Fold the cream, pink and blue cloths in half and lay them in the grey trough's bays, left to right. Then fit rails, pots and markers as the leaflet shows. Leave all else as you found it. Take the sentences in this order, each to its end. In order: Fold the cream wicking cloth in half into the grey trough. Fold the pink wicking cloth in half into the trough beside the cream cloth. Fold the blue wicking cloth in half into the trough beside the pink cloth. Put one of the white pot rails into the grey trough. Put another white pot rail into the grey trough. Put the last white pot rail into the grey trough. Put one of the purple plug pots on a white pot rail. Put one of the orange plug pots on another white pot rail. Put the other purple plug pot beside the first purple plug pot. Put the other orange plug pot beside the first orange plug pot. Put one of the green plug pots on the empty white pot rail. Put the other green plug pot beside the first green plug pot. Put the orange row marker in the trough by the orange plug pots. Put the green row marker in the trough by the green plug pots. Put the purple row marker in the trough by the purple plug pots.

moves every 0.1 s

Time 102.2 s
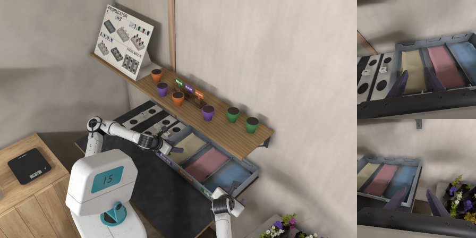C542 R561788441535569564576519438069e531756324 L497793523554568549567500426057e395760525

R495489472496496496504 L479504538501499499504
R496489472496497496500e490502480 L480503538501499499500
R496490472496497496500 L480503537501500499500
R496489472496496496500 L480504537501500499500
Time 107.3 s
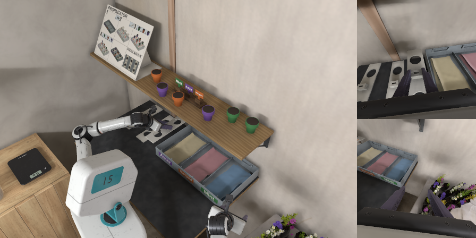C542 R557778415538571560584500446077e523762307 L485795565556564552568499427035e375773526

L525500472
L528500469e525484502
L528500469
L528499469
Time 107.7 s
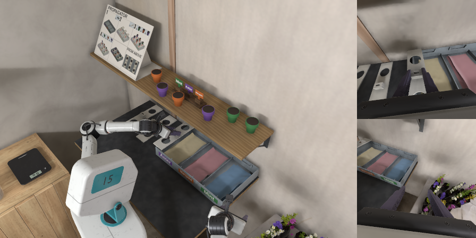C542 R557778415538571560584500446077e523762307 L498795551556564552569499427035e386767527

L530500467500501500500
L531500466
L532500465
L533500464e541484491
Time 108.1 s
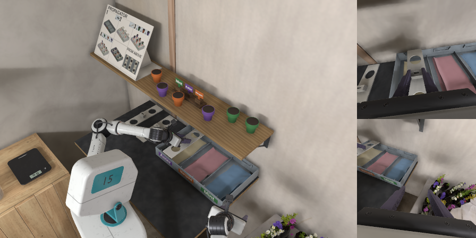C542 R557778415538571560584500446077e523762307 L512795536556565552568499427035e402762526

L534499463
L534499463
L533500463
L533500464
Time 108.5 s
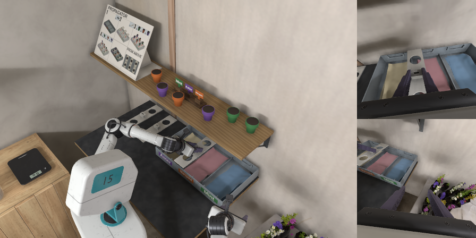C542 R557778415538571560584500446077e523762307 L525795521556565552568499427035e420757520

L532500464
L531499466e537492476
L530499468
L528499469
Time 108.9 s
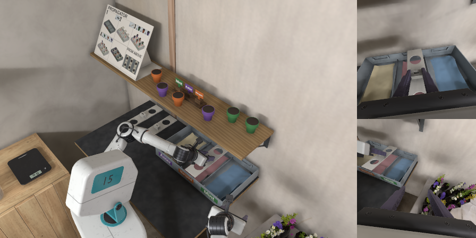C542 R557778415538571560584500446077e523762307 L541795505556565552568499427035e437754510

L526499471
L524499473
L522500476
L520500479
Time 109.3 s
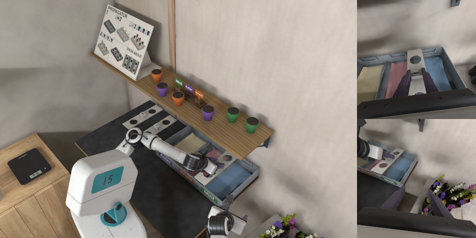C542 R557778415538571560584500446077e523762307 L551795493556565552568499427035e449754500

L518500481
L516500483
L515501486
L515502488
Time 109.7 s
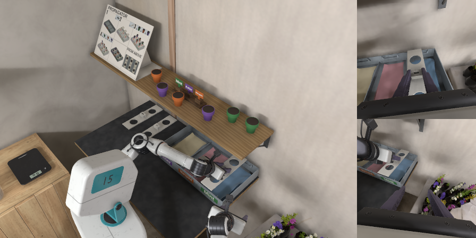C542 R557778415538571560584500446077e523762307 L559795486556565551568499427035e456755492

L514502490
L511502491
L506501495
hold
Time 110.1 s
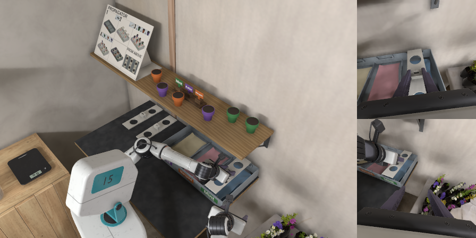C542 R557778415538571560584500446077e523762307 L563796483556565552568499427035e460757487

L500499500
hold
L500499500501500500500
hold
L500501499
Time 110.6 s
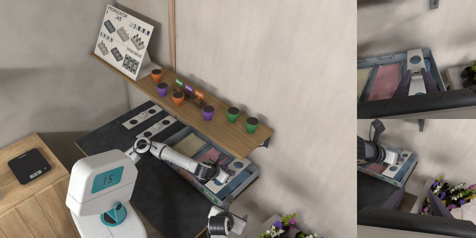C542 R557778415538571560584500446077e523762307 L563796483556564552568500427035e460757486

L500502499
L501503498
L501503499
L500504499
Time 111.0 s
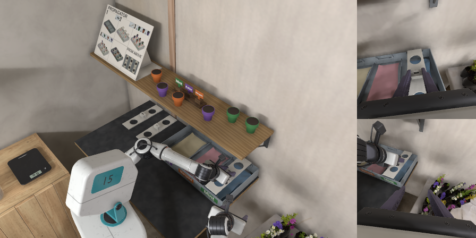C542 R557778415538571560584500446077e523762307 L563797483556564552568500427035e460757486

L500504500
L500503500
L500503500
L500503500
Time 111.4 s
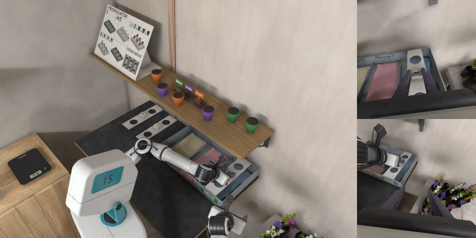C542 R557778415538571560584500446077e523762307 L563799483556564552568500427035e460758486

L500503500
hold
hold
hold
L500502500
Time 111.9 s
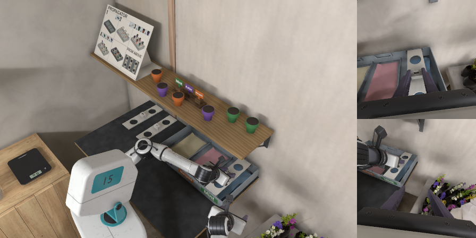C542 R557778415538571560584500446077e523762307 L563800483556564552568500427035e460758487

L500504500
L500504500
L500503500
L500503500
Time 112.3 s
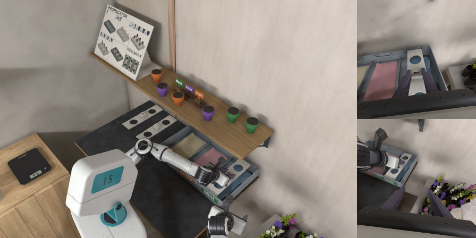C542 R557778415538571560584500446077e523762307 L563801483556564552568500427035e461759487

L500503500
L500503500
hold
L500503500
hold
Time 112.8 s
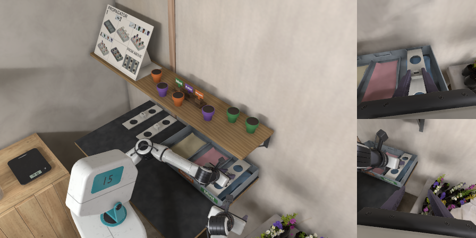C542 R557778415538571560584500446077e523762307 L563802483556564552568500427035e461759487

hold
L500505500
L500506500
L500507500
L500508500
L500509500
L500510500
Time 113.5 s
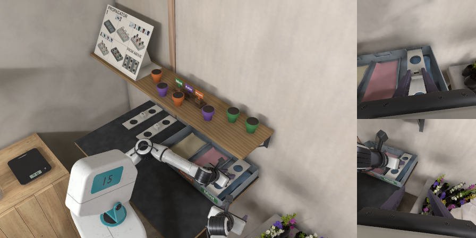C542 R557778415538571560584500446077e523762307 L563802483557564552568500427035e461759487

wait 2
L500508500
L500506500
L500504500
L500502500
L500501500
L500499500
L500498500
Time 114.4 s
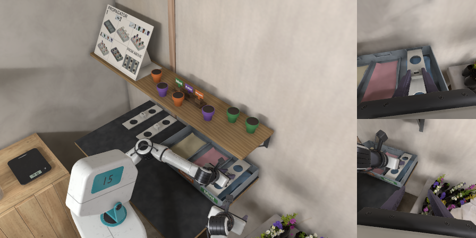C542 R557778415538571560584500446077e523762307 L563802483557564552568500427035e461759487

L500497500
hold
hold
hold
L500501500
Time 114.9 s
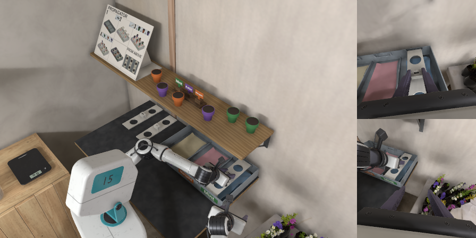C542 R557778415538571560584500446077e523762307 L563802483556564552568500427035e461759487

L500502500
L500503500
hold
L500502500
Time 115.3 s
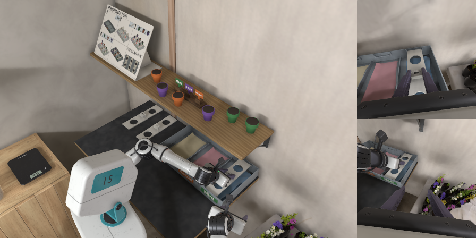C542 R557778415538571560584500446077e523762307 L563802483557564552568500427035e461759487

hold
hold
L500502500499500501518
hold
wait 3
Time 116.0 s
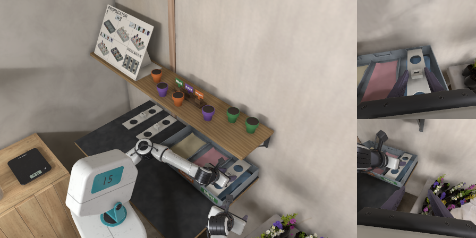C542 R557778415538571560584500446077e523762307 L563803483556564552568500427053e461760487

hold
hold
hold
L498495499
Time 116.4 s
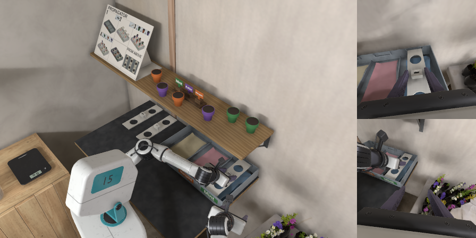C542 R557778415538571560584500446077e523762307 L563802483556564552568500427053e461760487

L497491497
L497487497
L496488496
L493489497
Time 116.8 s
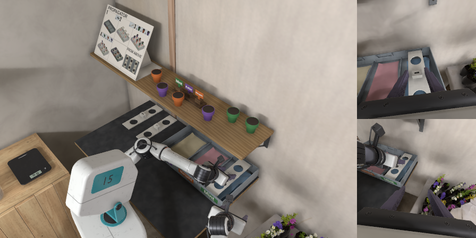C542 R557778415538571560584500446077e523762307 L561798481556564552568500427053e460757487

L489489498500499500500
L483489501
L477491504e485487514
L477494511
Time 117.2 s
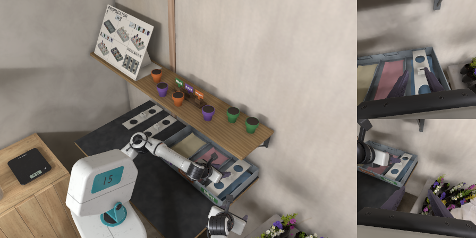C542 R557778415538571560584500446077e523762307 L553793482556564552568500427053e455753491

L478497516
L477500521
L476500524
L473500528
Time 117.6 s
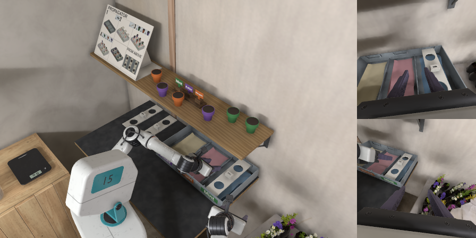C542 R557778415538571560584500446077e523762307 L542793492556564552568499427053e446751501

L471501531
L468501534
L466501535
L465500537e458504526
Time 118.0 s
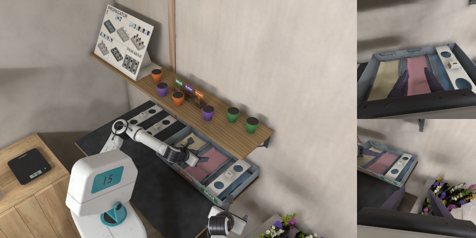C542 R557778415538571560584500446077e523762307 L528793507557564552568499427053e431753514

L465500538e456505523
L471501532
L478501524
L481500521
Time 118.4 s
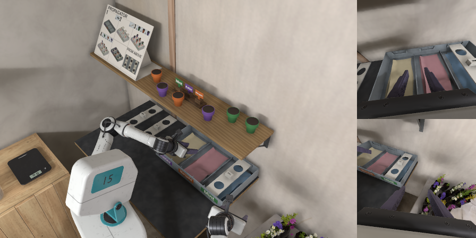C542 R557778415538571560584500446077e523762307 L516793520556564552568500427053e414756522

L481500520
L481500521
L481500521
L481500521
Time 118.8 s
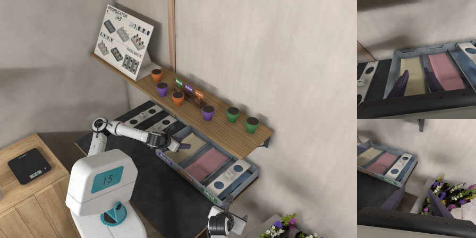C542 R557778415538571560584500446077e523762307 L507793529556564552568500427053e403760525

L479501522e472507504
L473501528e463511504
L467500535e459517503
L466501537e459519501
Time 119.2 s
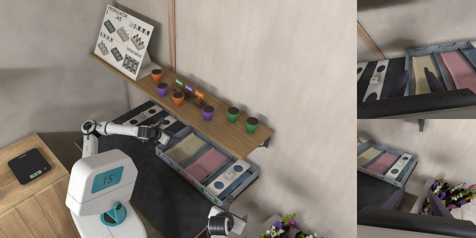C542 R557778415538571560584500446077e523762307 L495793542556564552568500427053e388765527

L467501536e462517498
L469501535500500500500
L469502535
L469504536
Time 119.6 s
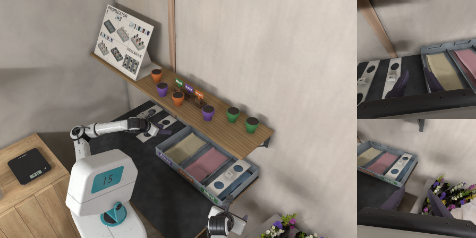C542 R557778415538571560584500446077e523762307 L480794558556564552568500427053e373773525

L470505536500499500500
L473506534
L476507532500499500500
L479508528
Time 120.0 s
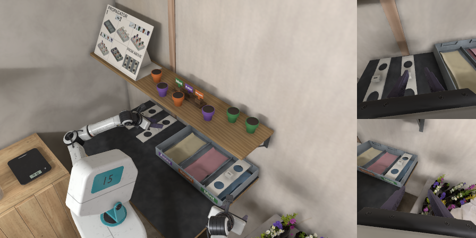C542 R557778415538571560584500446077e523762307 L469797572556564552569499428053e363779522

L484510523500499500500
L490513519
L495517516500499500500
L499520514
